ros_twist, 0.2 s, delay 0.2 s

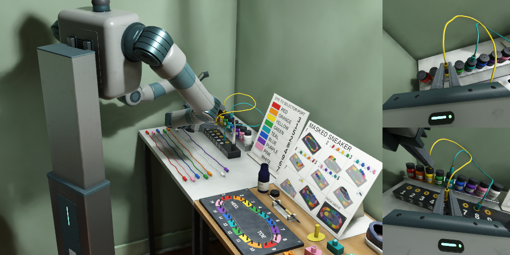R 704 -11 886, 90 -25 -34, -27 -96 0, 12. L 832 39 936, 60 -44 -67, -59 -81 0, 12. Base. Camera -1036 -1377 1813, 69 61 -39, 66 -75 -1

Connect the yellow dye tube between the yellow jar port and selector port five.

right_twist: {linear: {x: 0.000, y: 0.000, z: -0.020}, angular: {x: 0.00, y: 0.00, z: 0.00}}
right_gripper: {position: 0.000}
left_twist: {linear: {x: 0.000, y: 0.000, z: 0.000}, angular: {x: 0.00, y: 0.00, z: 0.00}}
left_gripper: {position: 0.000}
cmd_vel: {linear: {x: 0.000, y: 0.000}, angular: {z: 0.00}}
